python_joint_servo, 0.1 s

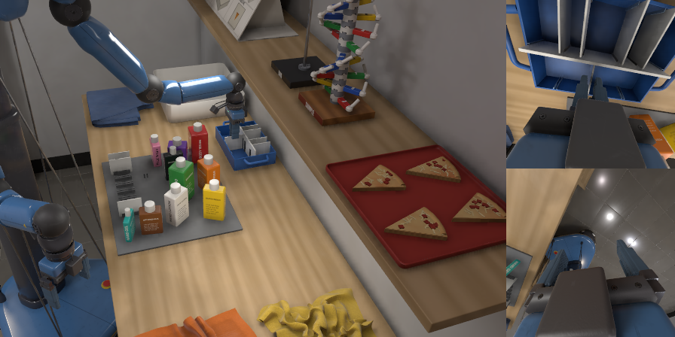R joints 13 4 110 0 -115 -13, 439 -299 152, 0 0 -100, 0 -100 0, 94. L joints 51 28 63 0 -91 -5, 408 623 79, 0 0 -100, 73 -69 0, 14. Torso joints 732. Base. Camera 1168 -848 1133, -33 73 -59, 90 44 4
right.servo_j([0.228, 0.074, 1.924, 0.000, -1.999, -0.228])
right.gripper.move(0.094)
left.servo_j([0.892, 0.495, 1.093, -0.001, -1.588, -0.081])
left.gripper.move(0.014)
torso.move(0.732)
base.move(0.000, 0.000, 0.000)

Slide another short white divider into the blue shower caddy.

left.servo_j([0.883, 0.479, 1.184, -0.002, -1.665, -0.072])
